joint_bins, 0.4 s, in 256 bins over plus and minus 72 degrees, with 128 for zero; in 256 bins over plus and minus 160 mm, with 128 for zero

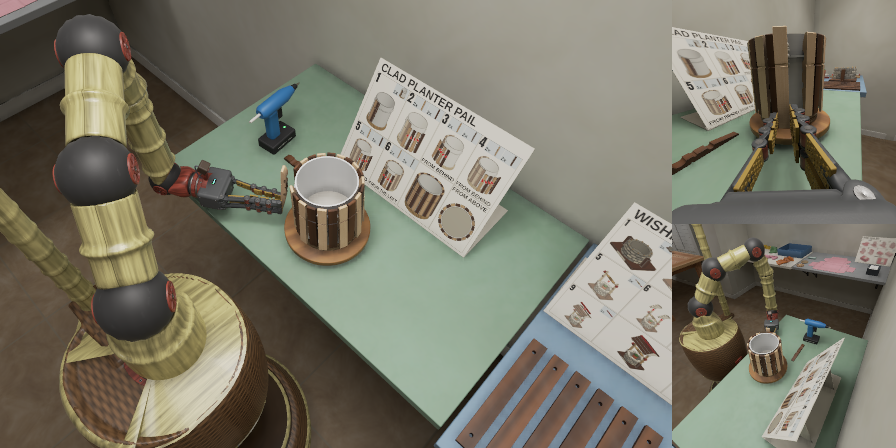R joints -55 36 28 113 -67 89 -2, 417 105 73, 52 -85 -4, -85 -52 0, 18. Torso joints 124. Base. Camera 23 -472 1001, 40 38 -83, 69 -72 0

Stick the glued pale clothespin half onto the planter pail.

129 128 129 130 125 129 130 31 128 128 128 128
